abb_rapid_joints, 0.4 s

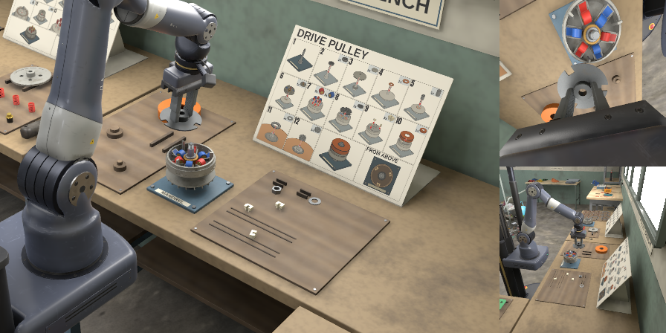R joints -4 25 92 10 65 94, 464 61 140, -3 15 -99, -100 6 4, 33. Torso joints 447. Base. Camera -681 -969 1000, 68 49 -54, 61 -79 5
MoveAbsJ [-4.3,24.9,92.0,9.6,64.6,93.5], vmax, fine, tool0;
g_MoveTo 32.6;
Set_torso [446.8];
Set_base [0.0,0.0,0.0];

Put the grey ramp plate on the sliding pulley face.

MoveAbsJ [0.5,16.8,100.3,0.6,63.7,74.7], vmax, fine, tool0;
g_MoveTo 22.6;
Set_base [0.0,-0.1,0.0];
